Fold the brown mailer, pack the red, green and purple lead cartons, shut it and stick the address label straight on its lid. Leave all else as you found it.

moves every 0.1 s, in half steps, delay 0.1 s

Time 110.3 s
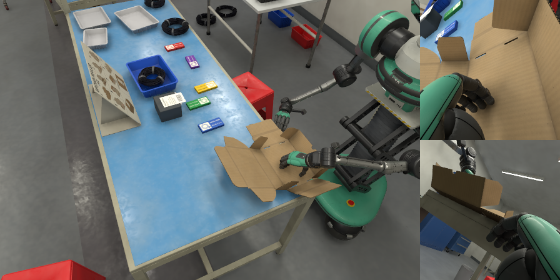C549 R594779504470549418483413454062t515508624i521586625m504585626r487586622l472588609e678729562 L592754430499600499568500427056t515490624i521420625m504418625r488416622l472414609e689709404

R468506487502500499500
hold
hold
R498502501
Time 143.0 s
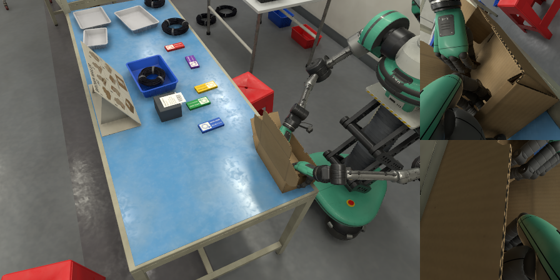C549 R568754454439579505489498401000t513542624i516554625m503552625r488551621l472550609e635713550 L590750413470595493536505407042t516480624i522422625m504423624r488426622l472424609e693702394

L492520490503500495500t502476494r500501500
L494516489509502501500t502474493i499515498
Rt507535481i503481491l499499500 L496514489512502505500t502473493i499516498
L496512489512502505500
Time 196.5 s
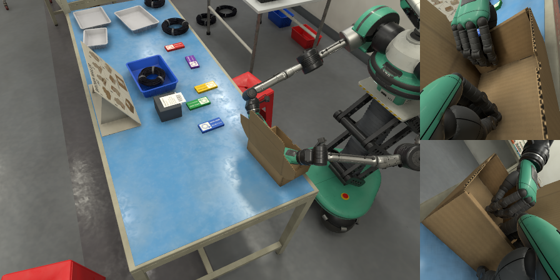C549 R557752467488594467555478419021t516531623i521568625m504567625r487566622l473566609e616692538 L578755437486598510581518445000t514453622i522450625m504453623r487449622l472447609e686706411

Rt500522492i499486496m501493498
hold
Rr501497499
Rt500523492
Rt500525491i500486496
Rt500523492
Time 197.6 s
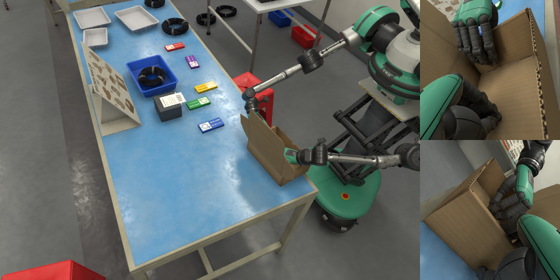C549 R557751467488590459557473422020t516531624i521567625m505566625r488565622l473564609e617693539 L578755437485598510581518444000t514453622i522450625m504453623r487449622l472447609e686706411

R497496503477494512500t499524491i499485495
R499498503478494511500t500527489i499483495m500493497
R499496503478494511500t500530486i499481493m500492496r500497499
R499496503478494511500t500531486i499480493
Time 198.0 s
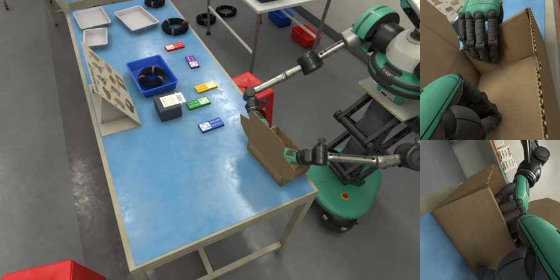C549 R557751467482583447562467429019t517532624i521567625m504566625r488564621l473564609e619698543 L578755437485598510581518445000t514453622i522450625m504453623r487449622l472447609e686706411

R499496503485496507500t499533485i499480492m500491496r500497499l500498500
Ri500480493m500491497
hold
hold
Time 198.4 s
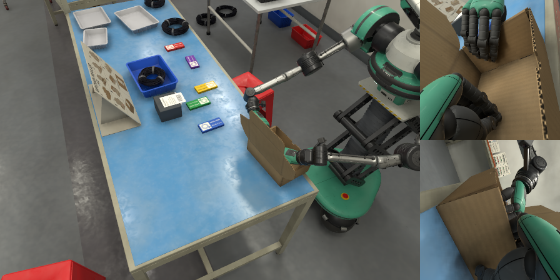C549 R556750467478576439566465433017t519532624i521565625m504563624r488563621l473563609e620700545 L578755437485598510581518445000t514453622i522450625m504453623r487449622l472447609e686706411

hold
R501498502503500501500t496534484i499482493m500493497
R505500503508502499500
R507500502510504499500t496532485i499482494r500499500
R511500501512504498500t496528488i499484494
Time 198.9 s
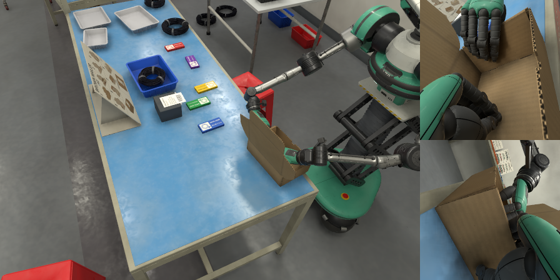C549 R557750467477578442565468431016t517532624i521565625m504563624r488562621l473563609e620701547 L578755438485598510581518445000t514453622i522450625m504453623r487449622l472447609e686706411

R511500501514504498500t495520492i500488496m501496498r500500501
R513502500516504497500t496513496i500492498m501497499e501504523
R513504500516506497500t499505499i501497500m500499500r500501500e501502523
R513504500516506499500t503500500i500501500m499501500l500501500
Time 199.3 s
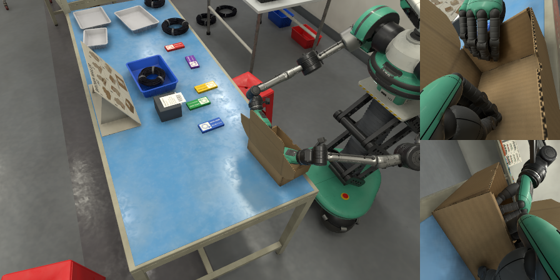C549 R558750468476583449562473426017t514532624i521564625m504563624r487563622l473563609e621703551 L578755438486598510581518444000t514453622i522450625m504453623r487449622l472447609e686706411

R511506501516506497500t504500499i500502500m499502500r500502499l500502500
R510510499518506496500t504500499i500503500m500503500r500502500l500503500
R508512499524506496500t502500499i500502500m500503500r500503500l500503500
R508514499532508494500t501499500i500503500m500504500r500504500l500504500
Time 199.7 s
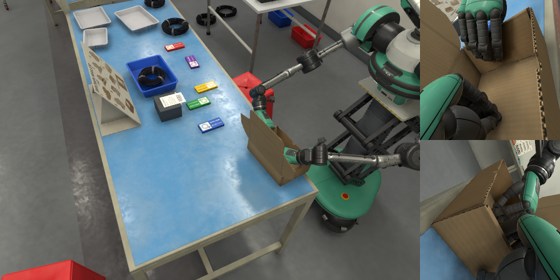C549 R561750468474589461557482420023t514528624i521567625m503565624r487564621l473564609e621703554 L578755438485598510581518444000t514452622i522450625m504453623r487449622l472447609e686706411

R508514499535508493500t501500500
R506514500535508493500t501500500i500502499m500501500
R502508499523506494500
Ri500500499
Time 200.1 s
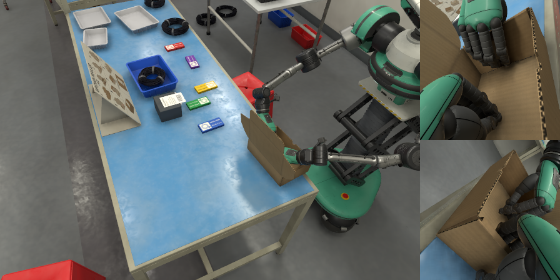C549 R563752469476595481553497415028t515526624i521571626m503569624r487568621l473568609e619700551 L578755438485598510581518444000t514452622i522450625m504453623r487449622l472447609e686706411

Rt499498500i500499500m501502501r500501501l500503500
R496504499t500503500m501501501r500499501l500501500
Rt501515496i500494499m501497499
Rt503528491i500487497m500493498r500498500
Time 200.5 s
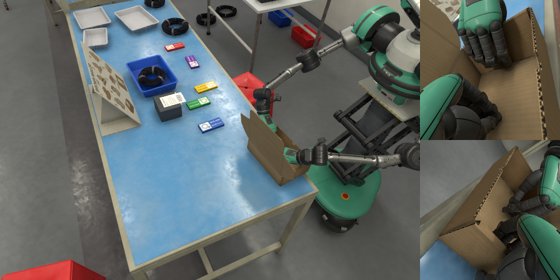C549 R563753470478597489551502414030t515526624i521572625m504571625r487569622l473570609e618699550 L578755438485598510581518444000t514452622i522450625m504453623r487449622l472447609e686706411

Rt503533486i499483495m500491497
Rt503529488i499485496
Rt503529487i499484495m500491497r500498500l500498500
Rt504528487i500484496m500491498r500497500l500497500
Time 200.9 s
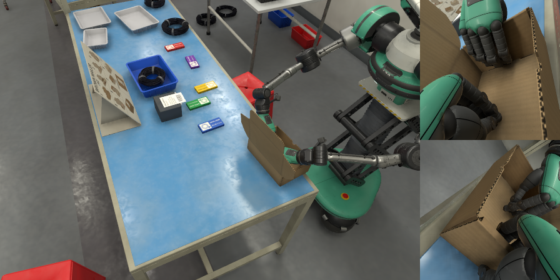C549 R563753471477597489551502414017t515534623i520567624m504567624r487567622l473569609e618699550 L578755438485598510581518444000t514453622i522450625m504453623r487449622l472447609e686706411

Rt504529487r500497500l500496500
Rr500497500
Rt504529486i500488496m501494498r500497500l500497500
R503498489t504529486i500489496r500497500l500497500
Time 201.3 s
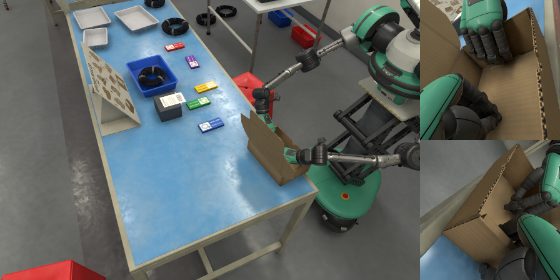C549 R562754471477597489551502414009t515537622i521561623m504561623r487564622l473566609e618699550 L578755438485598510581518444000t514453622i522451625m504453623r487449622l472447609e686706411

Rm500495499
Ri499491497r500498500l500498500
R505498488495498497500
R503498489490496495500t504528486m500496498
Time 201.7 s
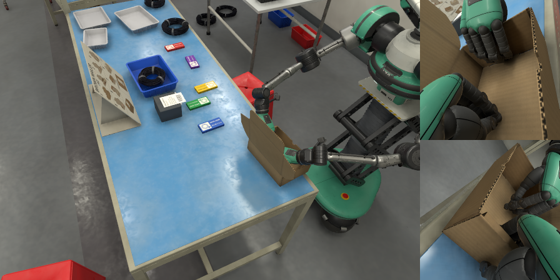C549 R562753471477597489551503414004t515539622i521558623m504559623r487561622l473563609e618699550 L578755438485598510581518444000t514452622i522451625m504453623r487449622l472447609e686706411

R501496491485496492500m500495498
R501496491484496490500i500490496
R501496491484494488500
R501494491482494489500m501494497
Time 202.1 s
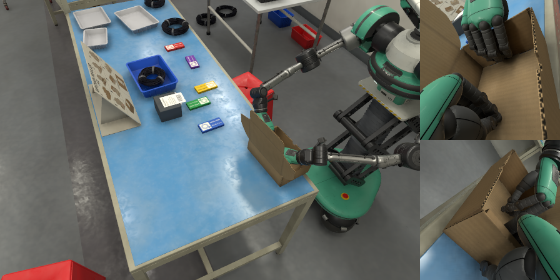C549 R562753471482596481552494415004t515540622i521559623m504559624r487560622l473562609e619699551 L578755438485598510581518444000t514452622i522451625m504453623r487449622l472447609e686706411

R499494492482494491500t504527487
R499494492484494490500
R499492492484496490500
R500492494484496490500r500496498
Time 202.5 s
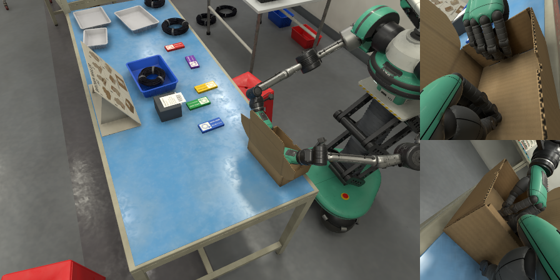C549 R562753472489595471555481418004t515540622i521559624m504559624r487560622l473562609e619699548 L578755438485598510581518444000t514452622i522451625m504453623r487449622l472447609e686706411

R500492494482494491500t504526487m500493496l500498500
R500490494482494489500
R500492494485496492500i499490496
Ri499492497m500495497
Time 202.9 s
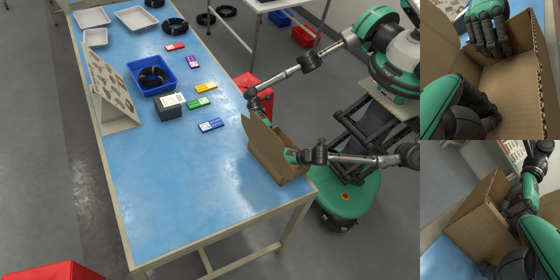C549 R562753471495592461555470422005t516538623i521558623m504558623r487559621l473562609e618697545 L578755437485598510581518444000t514452622i522451625m504453623r487449622l472447609e686706411

R499494496492498496500
hold
Rt503530485r501499500
hold
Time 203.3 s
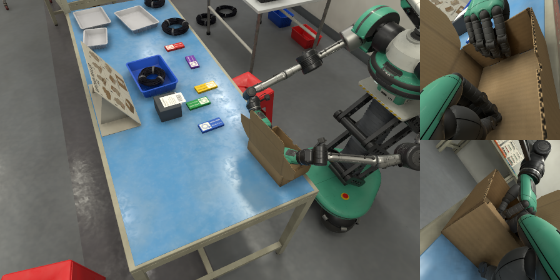C549 R562753471496592460555469423005t516537623i520558623m504558623r488559621l473562609e618697544 L578755437485598510581518444000t514452622i522451625m504453623r487449622l472447609e686706411

hold
R499496496499502503500
R500496494506504511500
R502498493509504514500
R502500493511506515500m500494497
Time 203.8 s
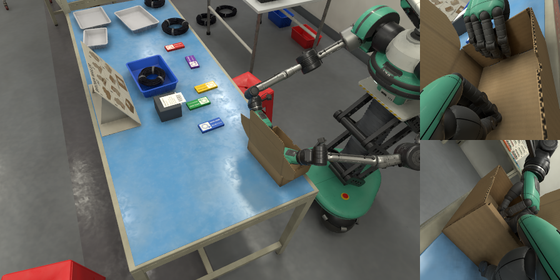C549 R562753471490593464555476420005t516539623i520558623m504558623r488559622l473562609e619699547 L578755437485598510581518444000t514452622i522451625m504453623r487449622l472447609e686706411

R501500491514506517500t502528486
R501502491514506517500t502529485i500490497m501491496r500496498l501497499
R499504492514508517500l500498499e502504525
R499504492514508517500
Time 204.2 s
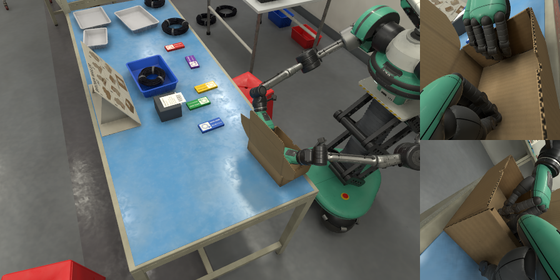C549 R562753471477594475554490416004t516539623i521558623m504558623r488558621l473560609e620701553 L578755437485598510581518444000t514452622i522451625m504453623r487449622l472447609e686706411

R498504494508504512500r500498499
hold
hold
Rt502527487i500492497m500493497
R494502496498500501500t501523490i500495498m500494497r500499500
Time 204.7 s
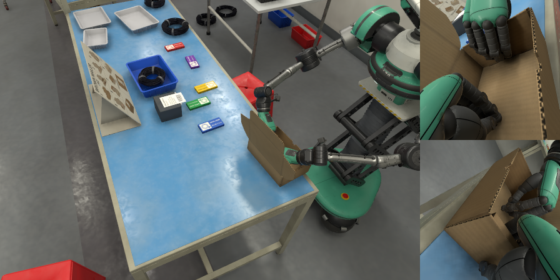C549 R562753471471593480552498415004t516539623i521558623m505558623r488558621l473559608e620702556 L578755437485598510581518445000t514452622i522451625m504453623r487449622l472447609e686706411

R494502494t500518493i500498499m499495498l500501501
R494502494497500503500t499512496i500499500m500497499r500499500
R492502494t500504499i500499500m500499500r500499500l500499500
R492500494496500506500t500500499i500499500m501500500r500500499l500500499
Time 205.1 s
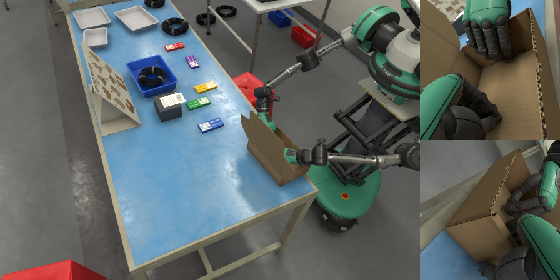C549 R562753471470593479553498415005t517538623i521559624m505558623r488559621l473560609e620702556 L578755437485598510581518445000t514452622i522451625m504453623r487449622l472447609e686706411

R486500490488500514500t499499500i500501500m500501500r500501500l500501499
R479500488483500525500t499500499
R477502487480500530500r500501500
R479502488480500530500t498498501i500502502m499501502r500501500l500502501
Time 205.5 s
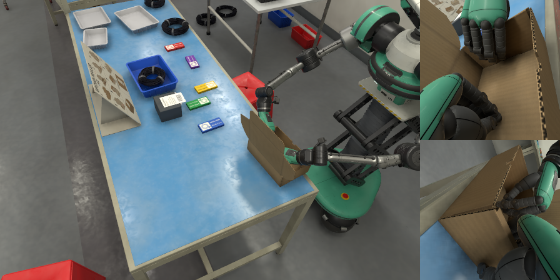C549 R559752469459586470553497415009t517535623i521560624m505559623r487559621l473561608e622704558 L578755437485598510581518445000t514452622i522451625m504453623r487449622l472447609e686706411

R485504494485500524500t498501500i500503501m499503502r500499500l500500501
R493506498490500516500t499509498i499499500m500501501
R496508499495500510500t501518494i499492497m500497499r500498500l500498500
R499508498496500508500t502521492i499490497m500495498r500498500l500498500
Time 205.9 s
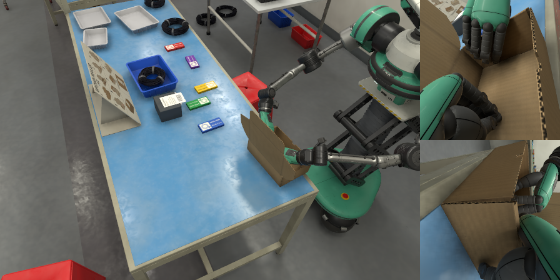C549 R556751467446575462554497416009t515537623i521561625m504561625r487559621l473561609e626708561 L578755437485598510581518445000t514452622i522451625m504453623r487449622l472447609e686706411

R499510498496500508500r500497499
R499512498494498508500
R502516499494498508500m500497499r501496499l500499500
R502520499493498511500r501497499
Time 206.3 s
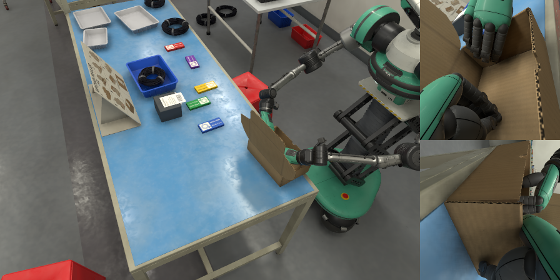C549 R556751467443572461554497416005t517538623i520558624m504559624r487559621l473560609e627709562 L578755437485598510581518445000t514452622i522451625m504453623r487449622l472447609e685706411

R502524499494498513500t500519492
R503526501494498513500t501519492i500493497m500497499
R503528501493498511500
hold
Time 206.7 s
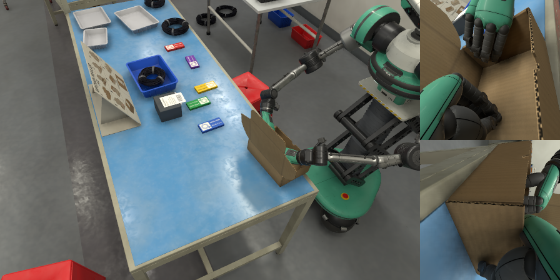C549 R556751467440570460553497415005t517538623i520558624m504558624r488558622l473559609e628710563 L578755437485598510581518445000t514452622i522451625m504453623r487449622l472447609e685706411

Rt500519492
Rl500499500
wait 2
R502522499498492494500t502528486i499488495m501494497r500496499l500498499 L504486499495502491500
R501516497501490479500t502531484i499486495r500496498 L506440500494504489500
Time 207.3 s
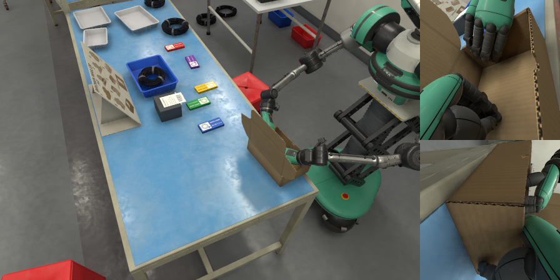C549 R556751467441570460553497415005t517538623i521558624m504558624r488558622l473559609e628710563 L578755437486598510581517445000t514452622i522450625m504453623r487449622l472447609e685706411

R499508498503490472500t503531484i500485494m501493497 L511398494
R501502496504492467500t505531484l500499500 L525388486497500497500t505475486m501506497r500499500l500499500
R501500496507492464500i500484493 L538394475499492498500t503491495i498506497m500493501r499489502l497490502
R499498498507494464500r500497499 L541400472504482499500t501525504i500479502m498469504r499472503l497474502
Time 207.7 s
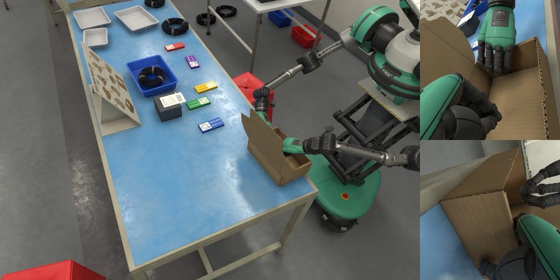C549 R556751467460583460556488418003t516540623i521559625m505558624r488558621l473559609e624706557 L582735436490599507582512444000t514452622i522449625m504453624r487448622l472447610e687701405

R485498518505500477500t503529485i499482492m500492497l500498500 L541420470506472498500t500544504i499457500m499457503r499463501l499463498
R471500539503506491500 L538438469506464500500t501542504i502461500m500465501r501472499
R460504553501510497500 L534454470506462500500t500531499i499474498r502486498l501484496
R457504554501512497500 L531462471506462498500t500515498m501490498r501490498l502491497e540486474
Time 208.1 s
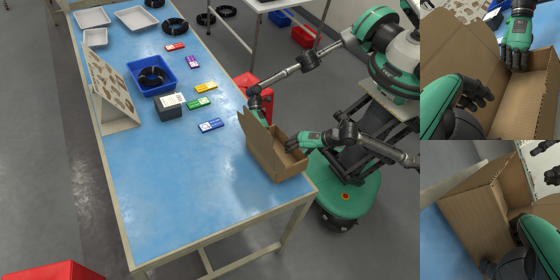C549 R553751471471588463554483417003t517541623i522560625m505559624r487558621l473558609e619700552 L590720429487599508592515463066t515491626i523409627m503411627r487411623l470410609e695697397

R456504552501512497500 L529466472506462498500
R460504551502512499500t502522490i498485494m500494497 L529468472506462500500
R473504534500508500500t500508497i499495498m500498499r500499500l500499500 L531468471506462500500m500499500
Rt500499500i500501500m500501500r500501500l500501500 L527468474506464498500
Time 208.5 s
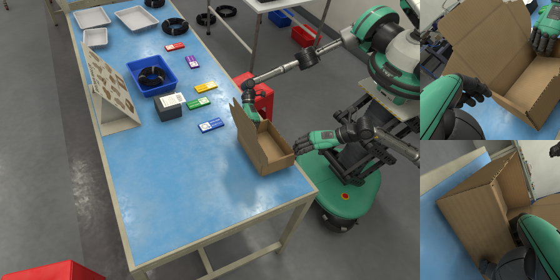C549 R544751481468588465547483414003t517541623i522560625m504559624r487558621l473558609e618698554 L596712423485598508598516491083t515502624i521404626m504404625r487404622l472403606e703695392

R499502503500502500500t500499500r500502500l500502500 L518480484504476499500
Rt500499500i501502500m500502500r500502500l500503500
R500500500499500503500t500499499i500502500m500503500r500503500l500503500
R501498502t500493500i500506500m500506500r500506500l500507500
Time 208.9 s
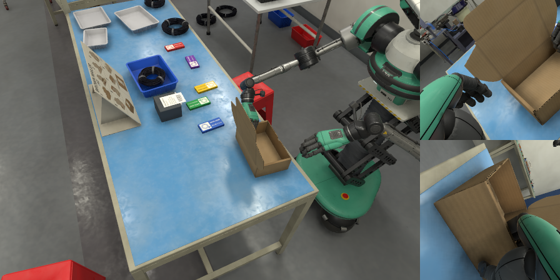C549 R544751482468588466547483413009t517538623i523562625m504561624r487560621l473561609e618698555 L599709420484598508599516505083t515503624i521404626m504404625r487404622l472403606e707694391

R501498502t499484501i500513500m500511501r500510500l500509500
R500498500499500503500t499481501i499515500m500514501r500511500l499514500
R500498500t499486501i499509500m500509501r500511500l500511500
R501494502i498502500l500508500
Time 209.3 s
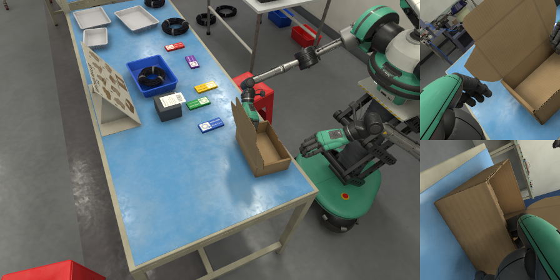C549 R544751482466587465547483413038t516522624i522576625m504574625r487571621l472573610e618699555 L599709420484598508599516505083t515503624i521404626m504404625r487404622l472403606e707694391

R506468504499500503500t499498500i499499500m500501500e501500529
R515438506499502503500t499498500i499500500m500502500r500502500l500502500e504500551
R526416510498506501500t500493500i500506500m500507500r500507500l500507500
R535412516499510496500t500488500i500512500m500512500r500512501l500512499
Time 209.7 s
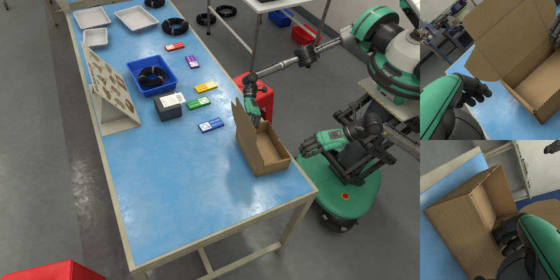C549 R546742483464586465546484413045t515517624i521577625m504577626r487577621l473579610e619699561 L599709420484598508599516505083t515503624i521404626m504404625r487404622l472403606e707694391

R530430522496520489500t500484500i500516500m500516500r500516500l500514497
R519452527497528484500t500486500i500514500m500514500r500514500l500511497
R512468530496534480500l500506498
R507472529496534480500l499503499
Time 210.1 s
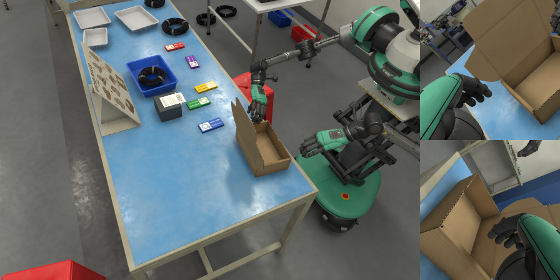C549 R551729488466589469531479407079t515500624i521594625m504594626r487595622l473595607e622699574 L599709420484598508599516505083t515503624i521404626m504404625r487404622l472403606e707694391

R507474529496534482500
R507474529496534482500
R509476529496534482500
R507474529496534482500
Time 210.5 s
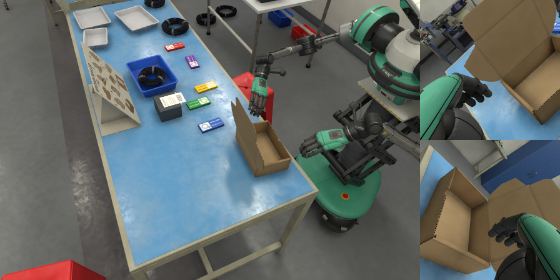C549 R553723494471592474503474403083t515498624i521596625m504596626r487597621l472597606e625698583 L599709420484598508599516505083t515503624i521404626m504404625r487404622l472403606e707694391

R507476529496534482500
R507474529496536482500
R509474529496536482500e509480535
R509474529496534482500
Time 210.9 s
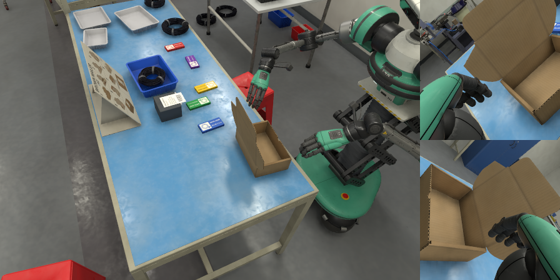C549 R555718500476595478476473407083t515498624i521596625m504596626r487597621l472597606e628696591 L599709420484598508599516505083t515503624i521404626m504404625r487404622l472403606e707694391

R509476529496534482500
R507476529496534482500
R507474529496534482500
R507476529496534480500
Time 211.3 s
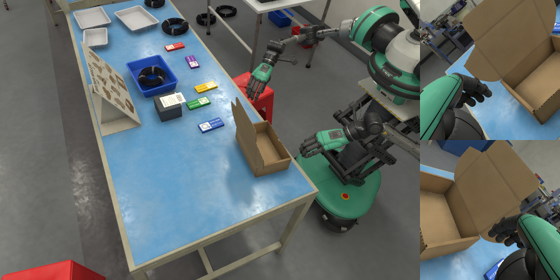C549 R557713506483597481450475417083t515498624i521596625m504596626r487597621l472597606e630692597 L599709420484598508599516505083t515503624i521404626m504404625r487404622l472403606e707694391

R507476529496534480500
R507476527497532484500
R506484517499520490500
hold
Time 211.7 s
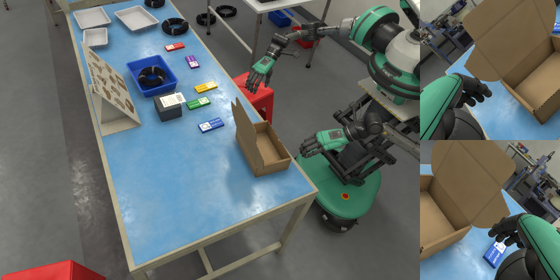C549 R559709512490598481430480432083t515498624i521596625m504596626r487597621l472597606e631689601 L599709420484598508599516505083t515503624i521404626m504404625r487404622l472403606e707694391

hold
R500500500500500500500
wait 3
R502498499
R506498498 L503498501
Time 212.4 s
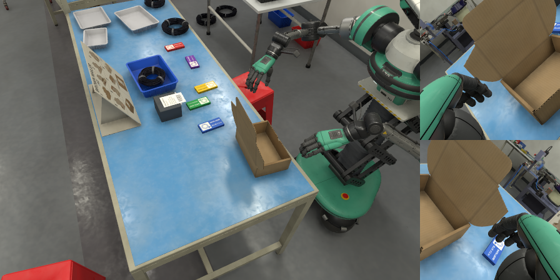C549 R559708513491598481429481433083t515498624i521596625m504596626r487597621l472597606e632689601 L599709420484598508599516505083t515503624i521404626m504404625r487404622l472403606e707694391

R506498500
L504498501
hold
hold
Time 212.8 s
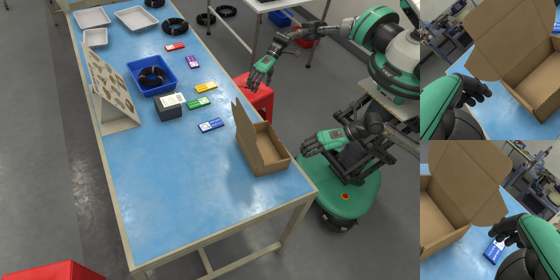C549 R560708512491598481429480433083t515498624i521596625m504596626r487597621l472597606e632689602 L600709420484598508599516505083t515503624i521404626m504404625r487404622l472403606e707694391

L513460487499498503500
L527420472499496504500
L533398466500494506500
R502498499 L536402467499496504500
